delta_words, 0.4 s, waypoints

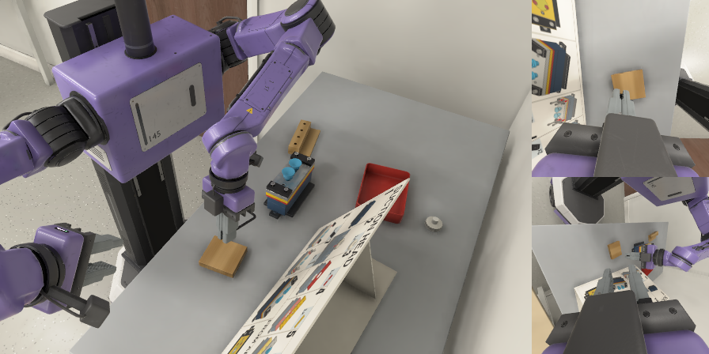R -221 531 355, 27 70 66, 26 -71 65, 30. L -68 703 522, -6 98 -19, -72 9 69, 5. Base. Camera 808, 1 72 69, 100 -1 0

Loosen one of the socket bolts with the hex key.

R right 62 down 9 away 61 tipleft 1 L right 37 up 59 away 92 tipnear 22 cw 37 tipright 6 close 5 B500500500
